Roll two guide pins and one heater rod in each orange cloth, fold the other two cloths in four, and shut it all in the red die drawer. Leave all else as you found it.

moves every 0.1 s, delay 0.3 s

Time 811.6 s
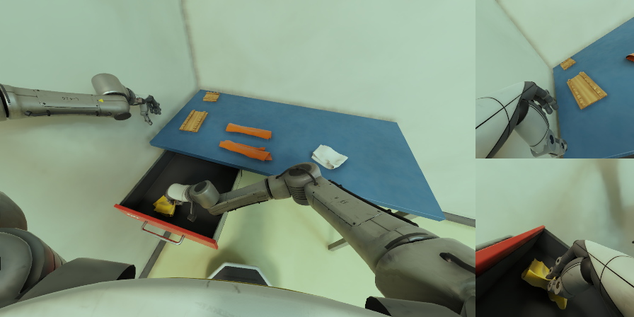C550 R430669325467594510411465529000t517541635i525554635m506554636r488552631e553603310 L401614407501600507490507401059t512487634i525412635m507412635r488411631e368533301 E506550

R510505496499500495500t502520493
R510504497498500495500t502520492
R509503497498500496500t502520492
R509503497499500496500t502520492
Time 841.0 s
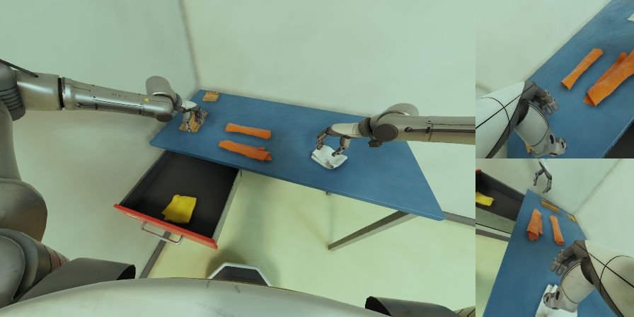C550 R597621362499600500431499572043t514521634i525580635m507581635r489581631e646529272 L452619401499600497452497413057t513486634i525413636m506412635r488412631e385535319 E506550

R524508505
R523512505500502499500
R521514505500502499500
R518515505500502499500
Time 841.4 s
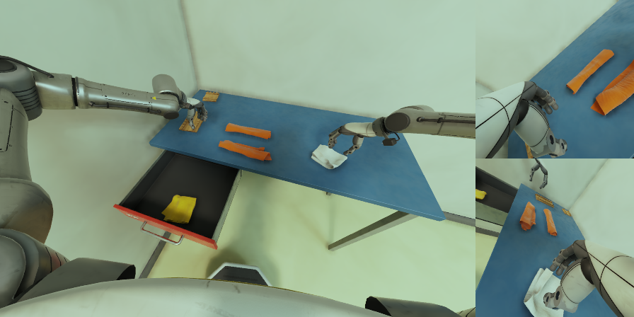C550 R608622364499600500434499575043t514521634i525581635m507581635r489581631e647531271 L453619404500600498454498411060t512487634i525411636m506411635r488411631e386536320 E506550

R515515504500502500500
R508509501
hold
R499498499
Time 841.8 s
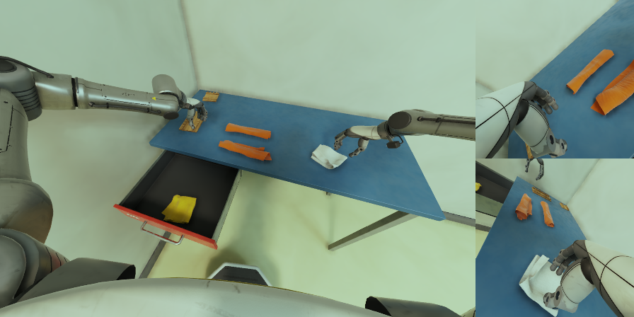C550 R618628367500600500436500577043t514521634i525581635m507581635r489581631e647536272 L453619404500600498454498411060t512487634i525411636m506411635r488411631e386536320 E506550

hold
hold
hold
R498499500
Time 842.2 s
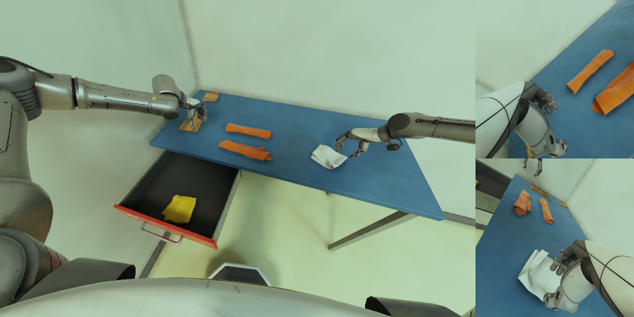C550 R620631367499600500436500577043t514521634i525581635m507581635r489581631e647538273 L453619404500600498454498411060t512487634i525411636m506411635r488411631e386536320 E506550

L498500499
R498498499
hold
hold
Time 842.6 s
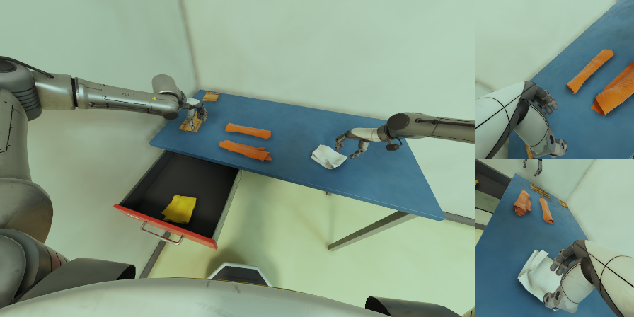C550 R620631368499600500436500577043t514521634i525581635m507581635r489581631e647538273 L453619404500600498454498411060t512487634i525411636m506411635r488411631e386536320 E506550

hold
R500508499502501501500
R501517498504501502500
R501519498504501503500e500515502
R501517498504501504500e500515501
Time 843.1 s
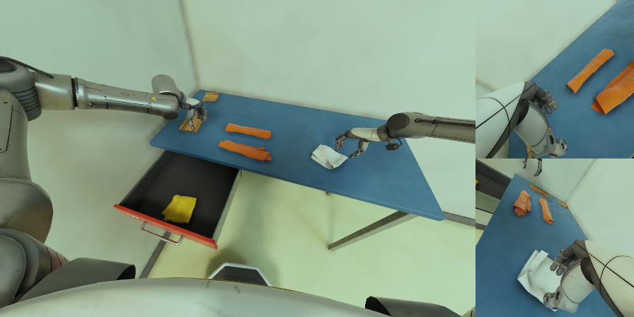C550 R620631368500600500437500577043t514521634i525581635m507581635r489581631e647538273 L453620404500600498454498411060t512487634i525411636m506411635r488411631e386536320 E506550

R500515499504501503500
R500513499503500502500
R499511499
R498510500
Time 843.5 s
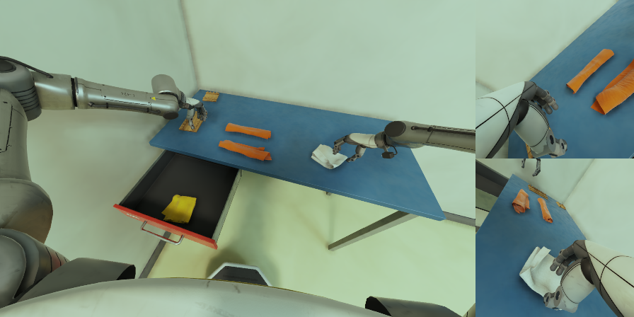C550 R620638368495600505438493578043t514521634i525581635m507581635r489581631e647543272 L453619404500600498454498411060t512487634i525411636m506411635r488411631e385536320 E506550

R497508501
R498506500
R499505499
R499504499
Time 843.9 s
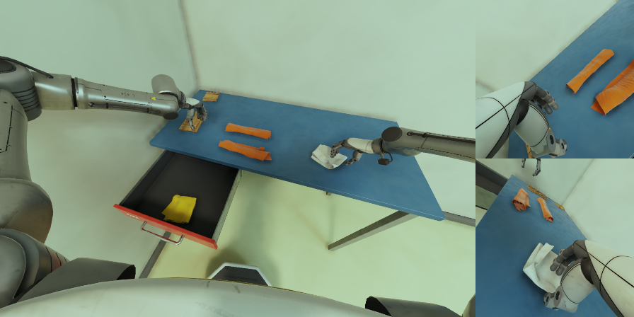C550 R620644368493599508438490578043t514521634i525581635m507581635r489581631e647548273 L453619404500600498454498411060t512487634i525411636m506411635r488411631e385536320 E506550

hold
Rt500502500i500499500m500498500r500498500
R500499499t500503500m500499500
R500499498t501508499i500496500m500498500r500497500
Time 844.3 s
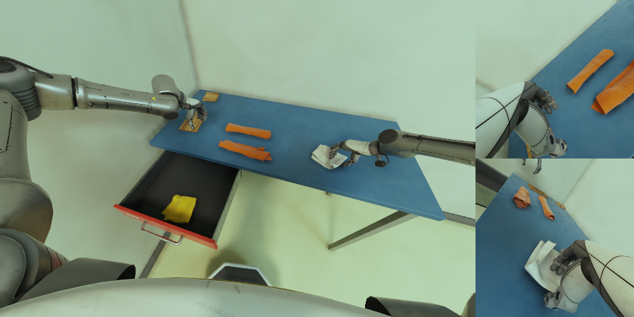C550 R620647368493599508438490578043t514521634i525581635m507581635r489581631e647550273 L453619404500600498454498411060t512487634i525411636m506411635r488411631e386536320 E506550

Rt501513498i499493499m500496499
R500499498t501512498i499493499r500495500
R500499498t501512497i499492499m500494499r500494500
R500499498t499494502i501502501m500500501r500499500
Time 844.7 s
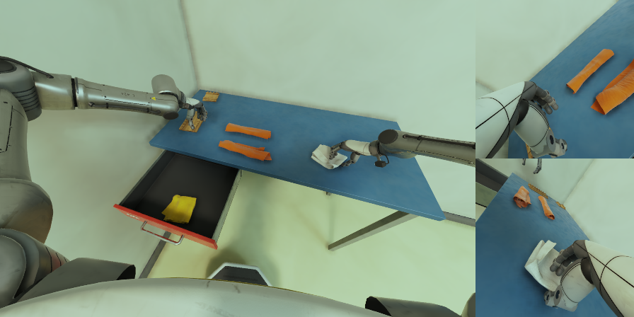C550 R620647368493599508438490578037t515526634i525578635m507579635r489579631e647550273 L453619404500600498454498411060t512487634i525411636m506411635r488411631e386536320 E506550

R500499498t499493502i501501501m500498501r500499500
R500498497t499497501i501501500m500500501r500496500
Rt500499500i500499500r500498500
R500499498t500502500i500496500m500496499r500496500
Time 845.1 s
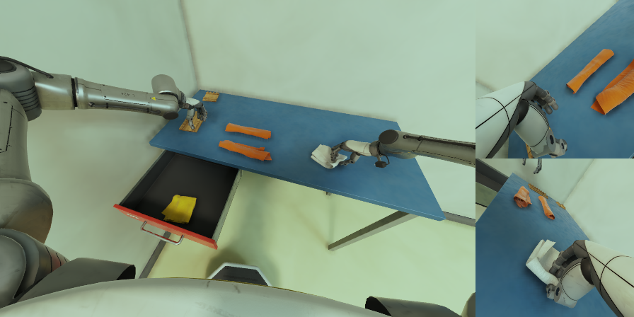C550 R620647368493599508438490578024t516533633i524573635m507575635r489574631e647550273 L453619404500600498454498411060t512487634i525411636m506411635r488411631e386536320 E506550

R500499498t500501501m500495500
R500499498t500499501i500499501m500499500
Rt500506499i499498500m500499500r500496500
Rt501514496i499493498m500496498r500495500
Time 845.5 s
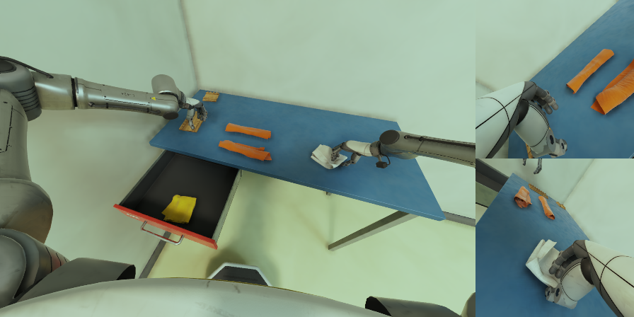C550 R621647367493599508438490578024t515531634i525571635m507571635r489570631e648550272 L453619404500600498454498411060t512487634i525411636m506411635r488411631e386536320 E506550

Rt500501500i500498500m500498500r500501500
Rt499496501
Rr500503500
hold
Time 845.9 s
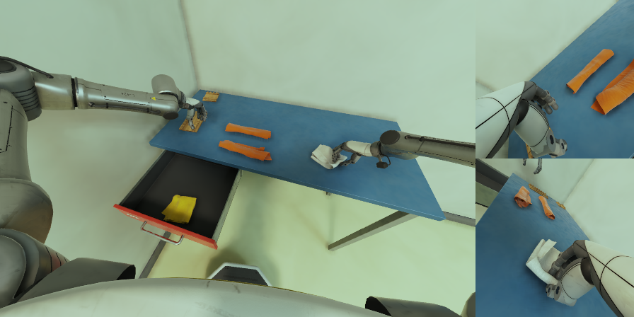C550 R621647367493599508438490578012t517539632i524567634m507569634r489566631e648550272 L453619404500600498454498411060t512487634i525411636m506411635r488411631e386536320 E506550

hold
R499500499t500501500i500499500r500498500
R499501499t500502500i500497500m500498500
Rt500503499i500498499m500499499r500495500
Rt501510497i499495498m500497499r500494500
Rt501516495i499492497m500496498
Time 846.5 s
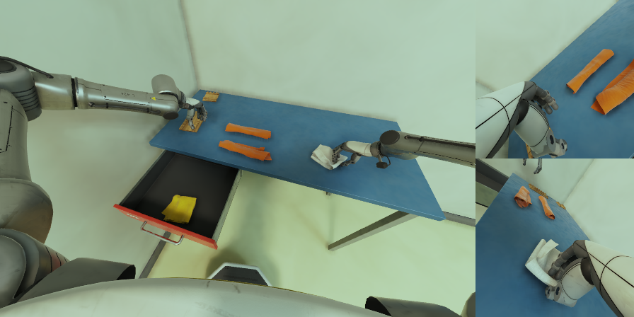C550 R621647367493599508438490578020t516532634i525568636m507569635r489569631e648550272 L453619404500600498454498411060t512487634i525411636m506411635r488411631e386536320 E506550

Rt501515496i499492498m500496499
Rt500511497
Rt500507498
Rt500507498i499494499m499498500r500498500
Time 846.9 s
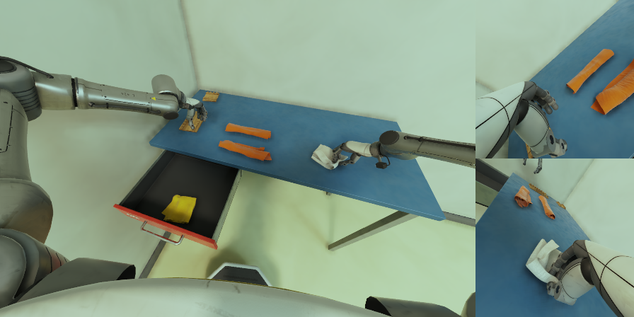C550 R621647367493599508438490578005t517543631i524562634m507565634r489563631e648551272 L453620404500600498454498411060t512487634i525411636m506411635r488411631e386536320 E506550

Rt500507497i499494498m500498499
Rt500508498i499493498m500497500r500498500
Rt500509497r500498500
Rt500509497
Rt500509496i500492497m500497499r500498500
Rt500510496
Rt500510497
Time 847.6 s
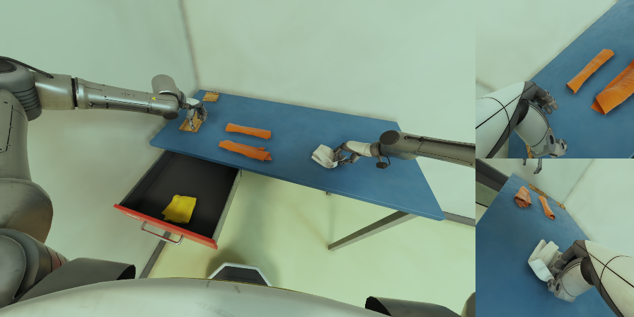C550 R621647367493599508438489578001t518545632i524561635m507562634r489560632e648551272 L453619404500600498454498411060t512487634i525411636m506411635r488411631e386536320 E506550

R500497498t500509497
R500494498t500510497
R499492499t500510496
R499491499t500509496r500499500
R499490500501500501500t500509497i498492498
R498488500502500501500t500509497
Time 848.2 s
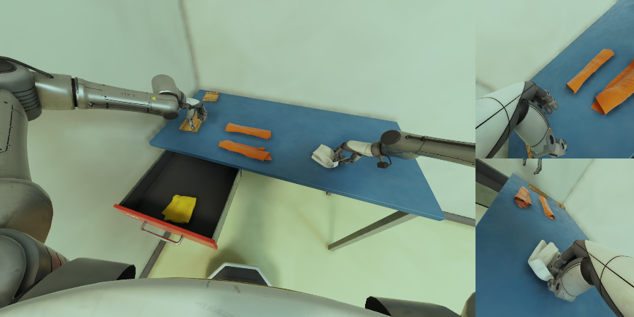C550 R621646367493599508438490578000t518545632i525561634m507562634r489559632e648550272 L453619404500600498454498411060t512487634i525411636m506411635r488411631e386536320 E506550

R498487500503500502500t500510497
R498486501503500502500t500511496i499492497m499496499r500499500
R498486501502500502500t501511496e500497501
R497486502502500502500t501511496
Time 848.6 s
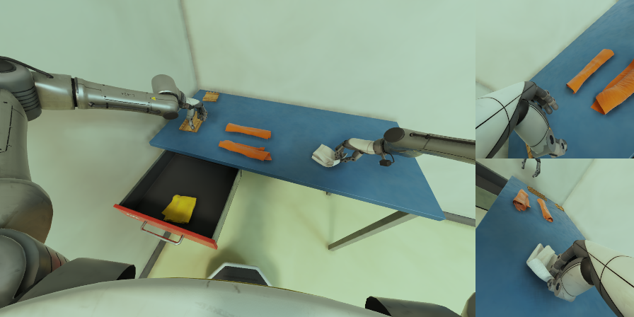C550 R620642367492599510438487578000t518545632i524560635m507562634r489558632e649548270 L453619404500600498454498411060t512487634i525411636m506411635r488411631e386536320 E506550

R497491501t501511496m500496499
Rt501511496
R499498499t501512496i499491497r500499500
Rt501512496m500495498
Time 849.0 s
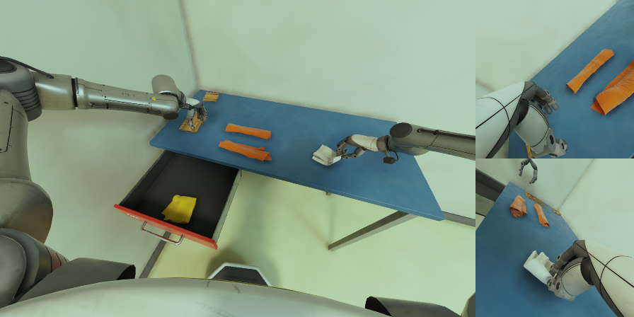C550 R620637368489599513439483577000t518545633i525560635m506562635r489557632e649547269 L453620404500600498454498411060t512487634i525411636m506411635r488411631e386536320 E506550

Rt501512496
Rt501512495
Rt501512495r500499500
R499493502501500500500t501513495
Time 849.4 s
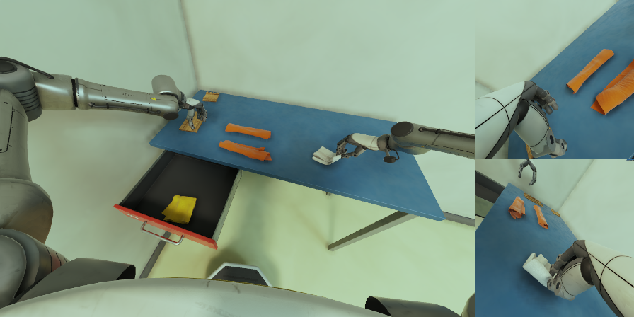C550 R619636368489599513439483577000t518545633i526560635m507562635r489556632e649546269 L453620404500600498454498411060t512487634i525411636m506411635r488411631e386536320 E506550

R498486505t501513495
R496482506502500501500t501513495
R494482505t501513495
R494482503501501501500t501513495
R493481501501501501500t501513495
R492481500501502501500t501513495
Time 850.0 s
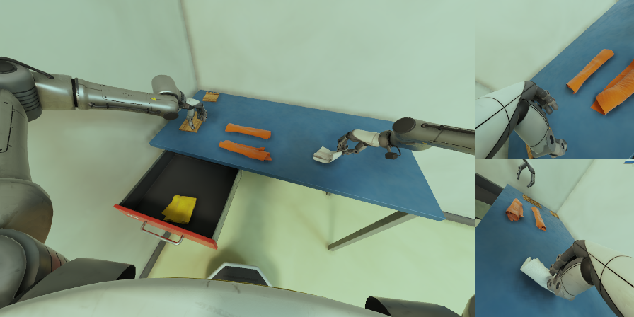C550 R619631371488598515439481577000t518545633i525560635m507561635r489555632e649544268 L453620404500600498454498411060t512487634i525411636m506411635r488411631e386536320 E506550

R491482499501503501500t501513495
R490481497500503500500t501513495e497481502
R488481496500503500500t501513495
R488480495500504500500t501513495
